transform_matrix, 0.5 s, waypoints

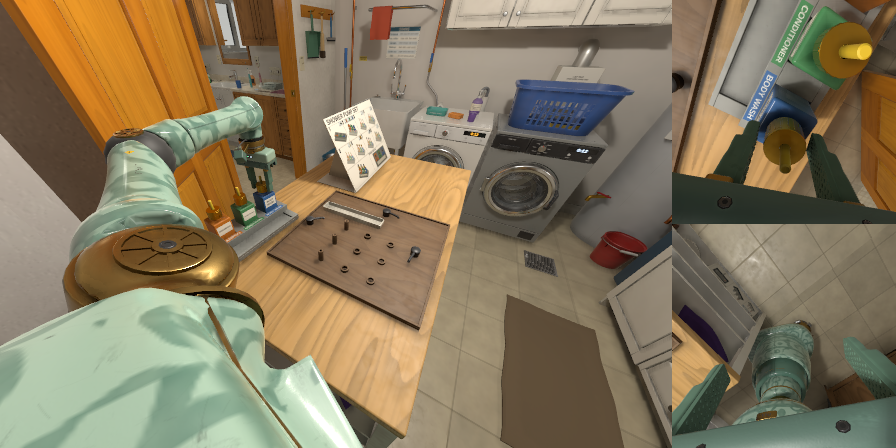R 432 -115 260, 0 0 -100, 0 -100 0, 110. L 303 730 123, -1 1 -100, -58 81 1, 47. Base. Head 55 39. Camera 131 70 484, 45 63 -63, 82 -57 0
right matrix: 1.000 0.001 0.001 0.432 0.001 -1.000 -0.001 -0.115 0.001 0.001 -1.000 0.260; gripper: 0.110
left matrix: -0.813 -0.582 -0.007 0.303 -0.582 0.813 0.007 0.730 0.002 0.010 -1.000 0.123; gripper: 0.047
base: 0.000 0.000 0.000
head: 0.959 0.683

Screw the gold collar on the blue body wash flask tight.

right matrix: 1.000 0.000 0.001 0.432 0.000 -1.000 -0.003 -0.115 0.001 0.003 -1.000 0.260
left matrix: 0.160 -0.987 -0.007 0.302 -0.987 -0.160 0.007 0.730 -0.008 0.006 -1.000 0.124
